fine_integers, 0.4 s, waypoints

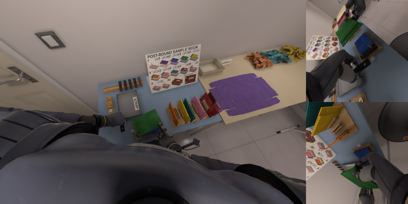R 270 11 154, 71 71 2, 8 -5 -100, 0, tips 15 39 124, 21 55 125, 7 54 125, -10 40 62, -21 38 54. L 232 248 98, 15 8 -98, -48 88 0, 10, tips 15 -29 124, 15 -64 126, 7 -44 67, -10 -41 60, -21 -40 54. Base. Head 13 63. Camera 112 15 736, 44 10 -89, 23 -97 0
27007,1105,15435,-14965,5380,-6916,0,1478,3930,12412,2138,5451,12508,722,5376,12544,-978,4022,6222,-2052,3808,5426,23165,24809,9774,-7310,28780,656,973,1493,-2932,12436,1497,-6434,12563,677,-4376,6689,-1002,-4103,5961,-2150,-4008,5399,0,0,0,2339,11002

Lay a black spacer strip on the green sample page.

25859,2394,12533,-16235,7599,-8217,0,1897,7086,10857,1987,3941,11843,454,3689,11566,-997,4037,6304,-2000,3811,5396,23122,24826,9757,-7304,28780,648,0,1575,-3478,12278,1595,-5918,12385,666,-4371,6714,-1018,-4086,6026,-2105,-3980,5422,3,0,3,2334,11000
